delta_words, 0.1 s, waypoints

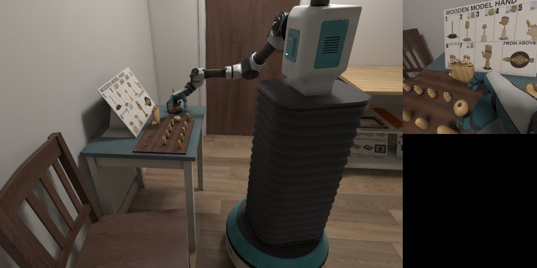R -150 568 1282, -7 72 -69, -100 0 10, 73, tips 15 3 124, 23 91 126, 6 91 125, -10 40 66, -22 40 59. Base. Camera 1366, -1 50 87, 100 2 0

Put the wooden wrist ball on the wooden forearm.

R left 1 down 21 near 13 tipaway 0 close 9t500504500i500497500m500496500r500500500l500500500 B500500499
